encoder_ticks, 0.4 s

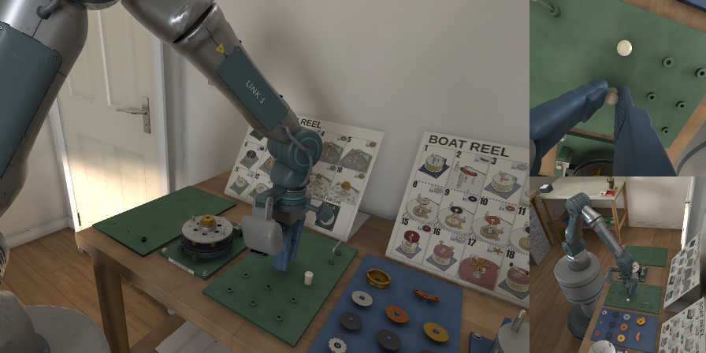R joints 82 23 111 0 46 -118, 99 -488 37, 0 0 -100, -59 81 0, 15. Torso joints 75. Base. Camera -368 -244 431, 86 -35 -37, -35 -93 7
2979,2309,3314,2046,2570,709,15,75,0,0,2048

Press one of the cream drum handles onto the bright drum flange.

2899,2213,3375,2049,2610,788,11,75,0,0,2048
